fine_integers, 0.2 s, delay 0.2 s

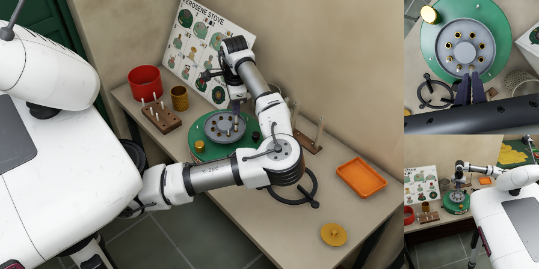R 667 137 960, 0 0 -100, 46 89 0, 5. Base. Camera 152 -546 1773, 34 59 -73, 82 -56 -8
66669,13656,96029,7353,30502,64,512,0,0,0

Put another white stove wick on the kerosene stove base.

66745,13631,93086,7351,30501,61,719,-21,19,2
